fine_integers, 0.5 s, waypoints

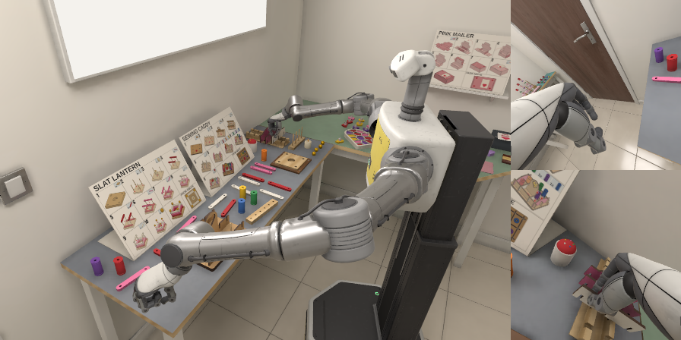R 537 -688 871, 0 0 -100, 93 -37 0, 0, tips 17 42 133, 18 58 135, 7 47 75, -11 43 66. L 703 547 973, 0 0 -100, -90 -43 0, 6, tips 17 -34 123, 18 -67 124, 7 -47 80, -11 -43 71. Base. Camera 384 1064 1720, 12 -84 -52, -99 -16 2
53708,-68850,87090,25937,17667,-7,0,1726,4232,13330,1831,5789,13481,717,4685,7496,-1062,4346,6638,70254,54726,97289,-26525,16813,-77,644,1697,-3446,12269,1816,-6718,12401,669,-4701,7988,-1078,-4337,7094,0,0,0

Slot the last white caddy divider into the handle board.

53713,-68870,90861,25948,17681,-20,0,2050,7239,11867,2349,2883,11908,721,4693,6905,-1059,4466,6142,70235,54750,97292,-26530,16815,-84,628,1723,-3447,12277,1830,-6634,12392,660,-4730,8019,-1080,-4336,7103,4,21,2
